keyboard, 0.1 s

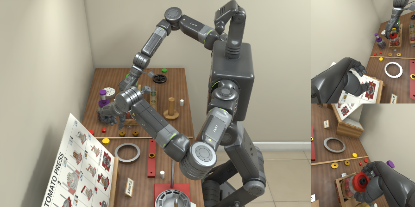R -138 1053 1329, 1 100 0, -77 1 -64, 60, tips 15 9 125, 24 84 126, 6 84 126, -10 42 60, -22 41 54. L -151 858 927, 0 100 0, 72 0 -70, 26, tips 14 -26 124, 24 -67 125, 6 -67 125, -10 -40 66, -22 -39 60. Base. Camera 1191, 0 63 78, 100 0 0

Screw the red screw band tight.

R> f1 q5
